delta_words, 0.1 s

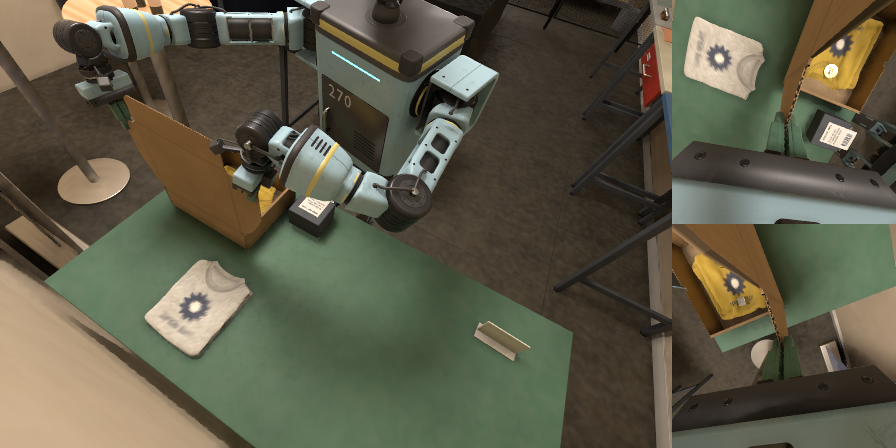R -510 593 723, 15 98 -13, -64 0 -77, 3. L -143 603 506, -19 98 7, 37 0 93, 3. Base. Camera 900, 8 81 58, 99 -10 0

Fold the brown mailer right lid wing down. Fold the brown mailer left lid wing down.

R right 4 away 5 cw 7 open 1 L right 2 away 7 ccw 8 open 1 B500500500
